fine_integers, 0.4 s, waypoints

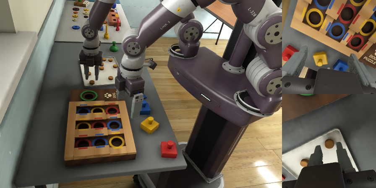R 417 -367 44, -1 0 -100, 88 -48 -1, 34. L 412 -29 136, 0 0 -100, 0 -100 0, 94. Base. Camera 701 445 603, -46 -65 -60, -86 50 12
41682,-36675,4382,-26971,-15962,104,3387,41229,-2868,13595,-31397,1,28,9400,0,0,0

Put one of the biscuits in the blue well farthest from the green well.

41783,-36721,2241,-26970,-15961,105,3387,41203,-2860,13577,-31406,1,13,9400,-10,-6,0
